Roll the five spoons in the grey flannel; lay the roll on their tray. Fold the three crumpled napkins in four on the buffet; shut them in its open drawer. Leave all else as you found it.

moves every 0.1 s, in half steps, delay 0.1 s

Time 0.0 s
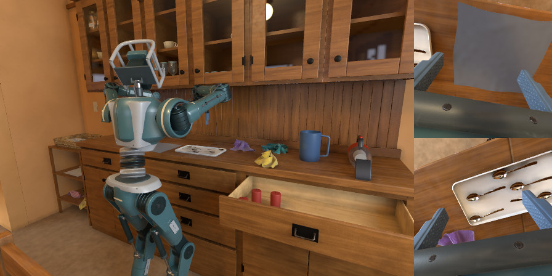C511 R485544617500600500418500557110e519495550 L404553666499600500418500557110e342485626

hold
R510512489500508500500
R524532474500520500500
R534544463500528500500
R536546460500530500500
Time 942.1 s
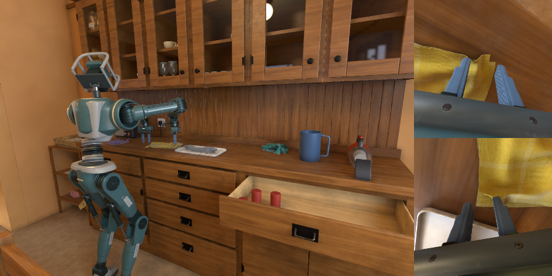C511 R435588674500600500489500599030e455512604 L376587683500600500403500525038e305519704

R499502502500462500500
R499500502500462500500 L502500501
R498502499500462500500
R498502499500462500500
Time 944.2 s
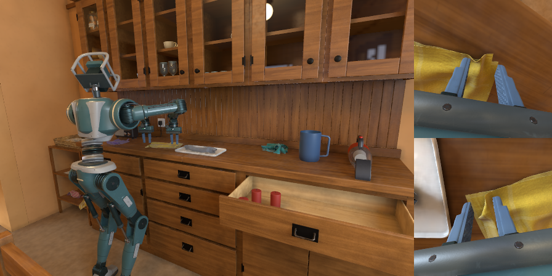C511 R434589674500600500404500527030e455514604 L377587684500600500403500525038e306518704

R498502508500520500500
R496502512500528500500
R495502513500532500500
R497502514500534500500
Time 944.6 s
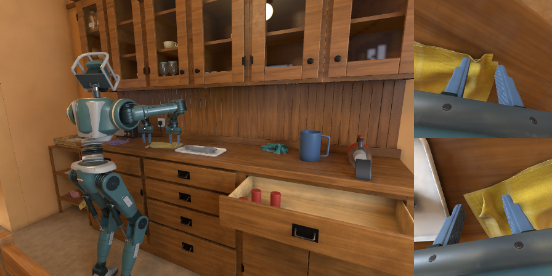C511 R434590675500600500408500540060e454514606 L377587684500600500403500525038e306518704

R498502517500536500500
R496502516500536500500
R496502516500536500500
R497500514500536500500
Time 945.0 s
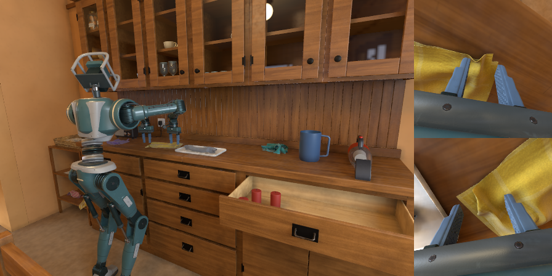C511 R433590679500600500422500562062e453515609 L377587684500600500403500525038e306518704

R497500514500532500500
R496502512500528500500e492494512
R499508506500518500500
R501514503
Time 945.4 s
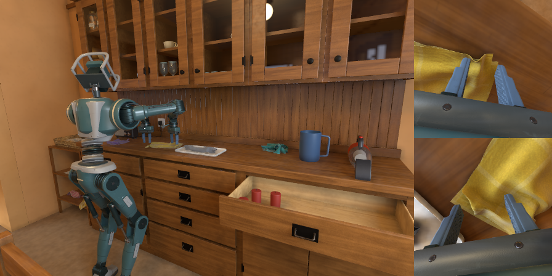C511 R432591682500600500439500580062e451515612 L377587684500600500403500525038e306518704

R500520500
R500520500
R499516502
R500512500
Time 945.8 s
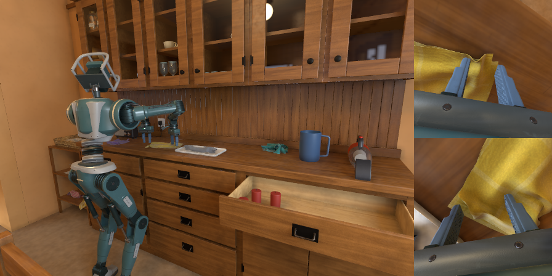C511 R432594682500600500442500581062e450516613 L377587684500600500403500525038e306518704

R500508500
hold
hold
hold
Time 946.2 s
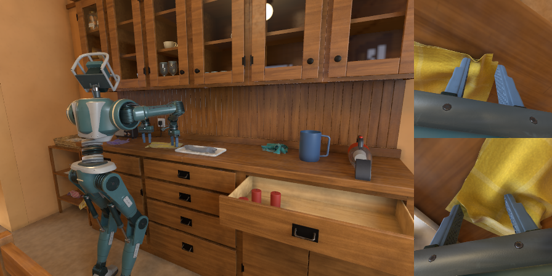C511 R432596682500600500442500581062e450517613 L377587684500600500403500525038e306518704

R500500500502502501495
R498498499
R497498501500500500493
R496500504
R496500504500500500494
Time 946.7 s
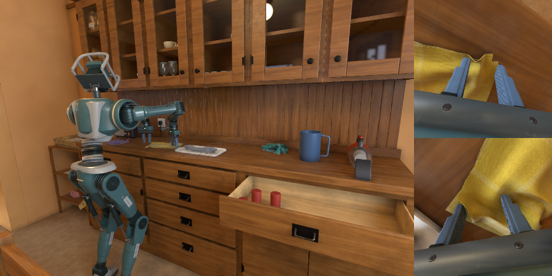C511 R432596682500600500442500582051e450517613 L377587684500600500403500525038e306518704

R498500504
R498500504
R497500505
hold
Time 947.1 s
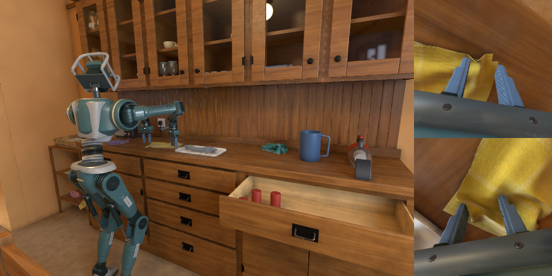C511 R431596683500600500442500582045e450517614 L377587684500600500403500525038e306518704

hold
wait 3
R500502500
R500504500
R500506500
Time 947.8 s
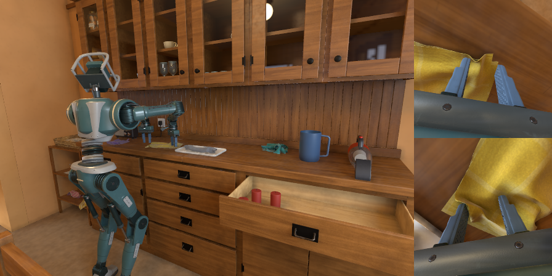C511 R431596683500600500442500582045e450517614 L377587684500600500403500525038e306518704

R500506500
R500506500
R500506500500500500504
R500506500
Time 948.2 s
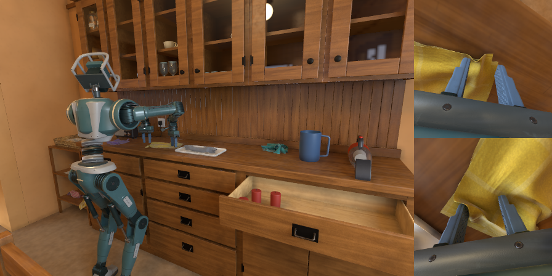C511 R431597683500600500442500582046e450518614 L377587684500600500403500525038e306518704

R501506498500500500506
R502506496
R503506495500500500505
R503506495
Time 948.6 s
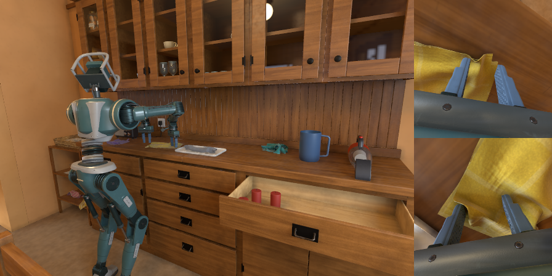C511 R431597683500600501442500582059e450518614 L377587684500600500403500525038e306518704

R503506495500500500505
R505506494
R506506492500500500505
R505506494
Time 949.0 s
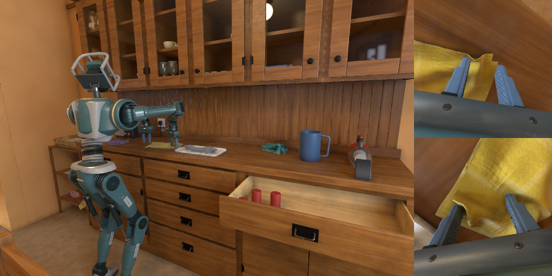C511 R432597682500600500442500582069e450518614 L377587684500600500403500525038e306518704

R505506494500500500505
R505506494
R506506492500500500506
R506506492
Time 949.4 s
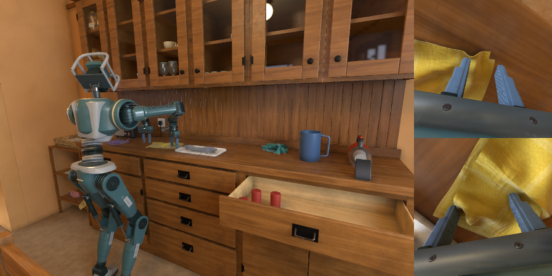C511 R432597681500600500442500581078e451518613 L377587684500600500403500525038e306518704

R505506494
R505506494
R505506494
hold
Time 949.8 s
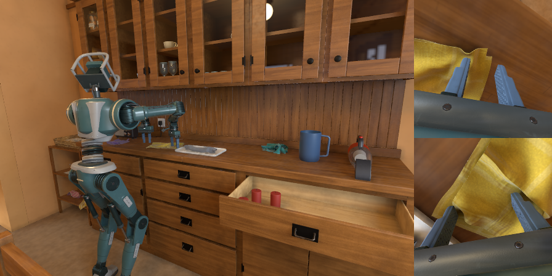C511 R433597680500600500442500581080e451518612 L377587684500600500403500525038e306518704

hold
hold
L504502502
L509506504
L513510509
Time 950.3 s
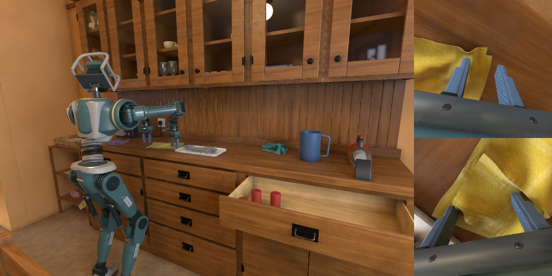C511 R433597680500600500442500581080e451518611 L378588684500600500403500525038e306518704

R503504499 L516514513
L517516511499502502500
L515516510
L510516507
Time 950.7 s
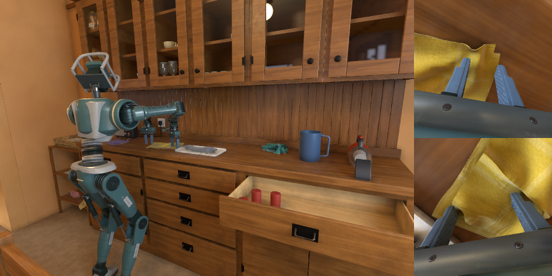C511 R433597680500600500442500581080e451518611 L381591686499600499403500526038e309520703

L504516502
L500518500
L500518500
L502516501
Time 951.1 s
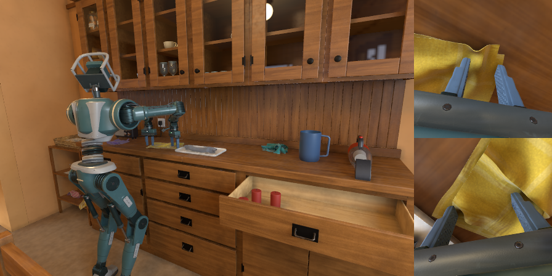C511 R433597680500600500442500581080e451518611 L382594687499600500403499526038e310522702

L502512501
L500506500
hold
hold
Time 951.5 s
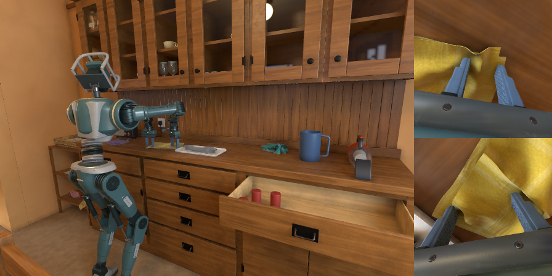C511 R433597680500600500442500581080e451518611 L382596687499600500403500526038e311524702

hold
L502502501501500498500
L502506501500500496500
L501510498498500495500
L501510498
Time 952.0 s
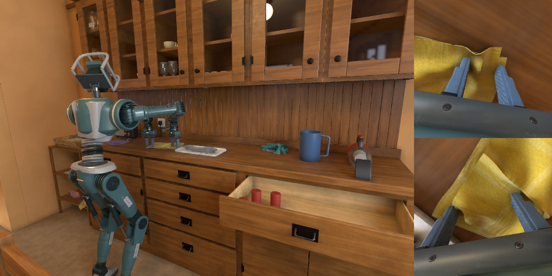C511 R433597680500600500442500581080e451518611 L382597687502600500403502526038e310524702

L500510500
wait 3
L497510501
L495508502
L490508502
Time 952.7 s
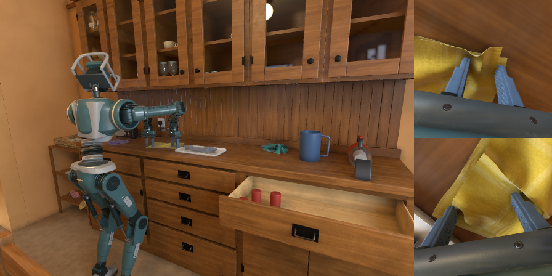C511 R433597680500600500442500581080e451518611 L382597687502600500403502526038e309525703

L488508505
L486510506
L486510506
L484510505
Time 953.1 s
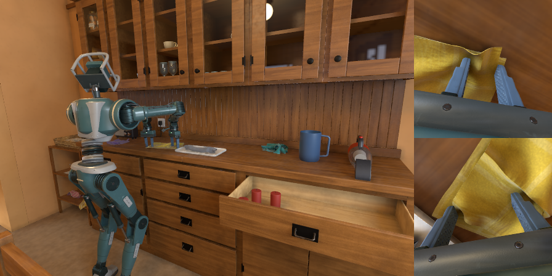C511 R433597680500600500442500581080e451518611 L380597687503600499403503526037e307525703

L483510507
L483510507
L484510505
L486510506
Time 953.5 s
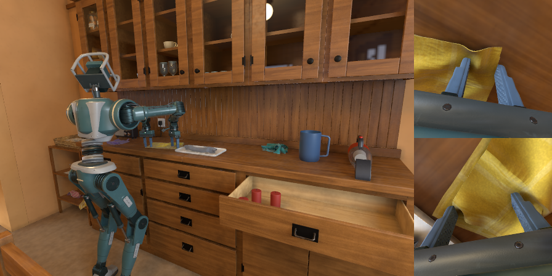C511 R433597680500600500442500581080e451518611 L378597688503600499403503526037e305524704

L487510504
L489510504
L492510503
hold
